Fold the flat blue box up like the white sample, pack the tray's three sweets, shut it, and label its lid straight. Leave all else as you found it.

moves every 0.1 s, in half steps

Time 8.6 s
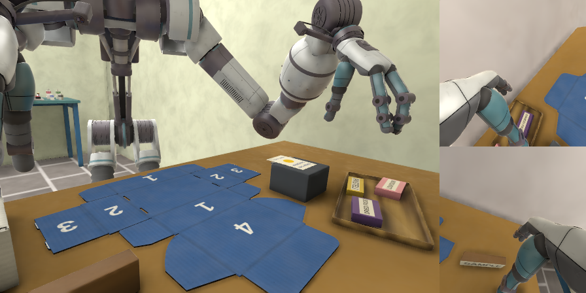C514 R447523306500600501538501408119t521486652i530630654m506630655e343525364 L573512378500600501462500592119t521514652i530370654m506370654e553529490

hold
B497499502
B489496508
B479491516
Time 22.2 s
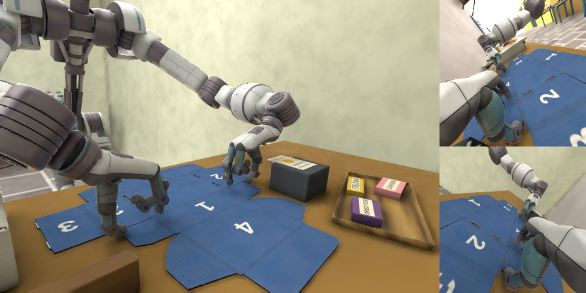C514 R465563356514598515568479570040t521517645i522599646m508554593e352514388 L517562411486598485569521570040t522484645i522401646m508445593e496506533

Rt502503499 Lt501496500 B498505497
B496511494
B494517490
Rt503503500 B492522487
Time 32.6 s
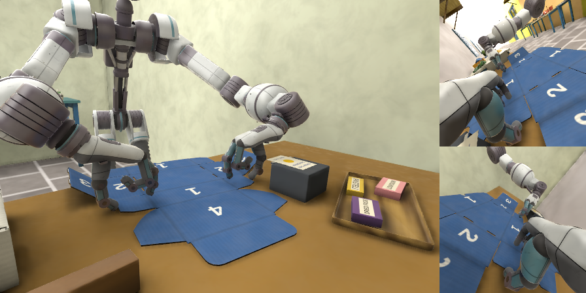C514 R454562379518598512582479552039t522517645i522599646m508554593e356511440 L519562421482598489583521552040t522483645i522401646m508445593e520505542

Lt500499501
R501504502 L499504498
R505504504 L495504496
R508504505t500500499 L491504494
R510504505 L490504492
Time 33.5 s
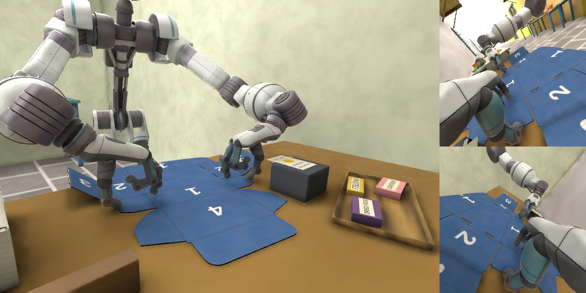C514 R455562380517598511583479552042t522514646i522599646m508554593e356511440 L517562420483598490583520552043t522486646i522401646m508445593e520505541

R499504498t500503499 L503504501t500496499
Rt500505499 Lt500494498
Rt500505499 Lt500494498
hold
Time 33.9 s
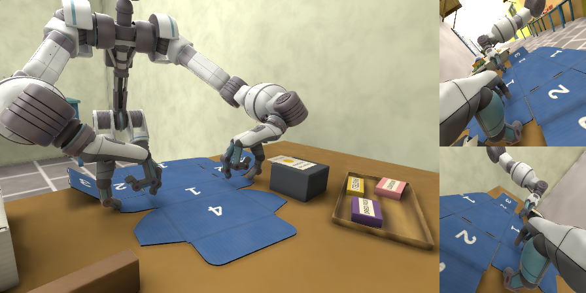C514 R455562380517598512583479552040t522516645i522599646m508554593e356512440 L518562421482598490583520552040t522484645i522401646m508445593e520505541

Rt499503499 L496502498
Rt499503499 L496502498500500500500
L496502498498500501500
R504498502t499503499 L495500496
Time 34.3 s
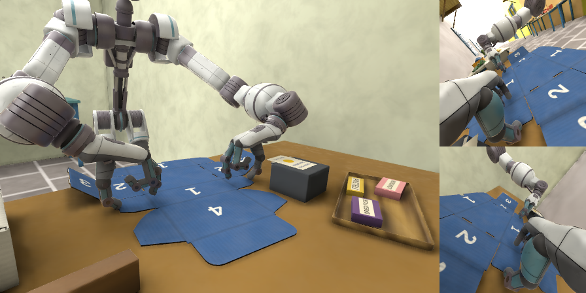C514 R455563380517598512583479552040t522517645i522599646m508554593e356512440 L518562421483598489583520552040t522483645i522401646m508445593e520505542

R507490503499500498500 L494492494
R508478505 L491482494
R510468508 L489470493
R514464510 L486462492t499496498
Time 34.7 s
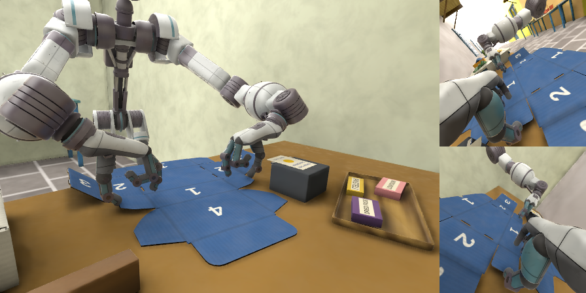C514 R455559380518598511583479552041t522515645i522599646m508554593e355511440 L518559420483598489583521552041t522485646i522401646m508445593e521505542

R520462513t500505498 L481460488t499495498
R525462518 L476460484
R531464521t500506498 L470464481
R535472523 L465470477t499494498
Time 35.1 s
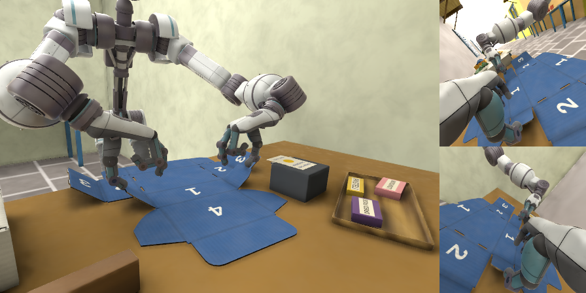C514 R459550382517598510583480552040t521516645i522599646m508554593e356510439 L515550418483598489583520552041t522484645i522401646m508445593e521503541

R539478525 L460476473
R543488528 L457484472
R535496523t501502500 L464494475e492500486
R522504512t501500501 L478502483e495500491
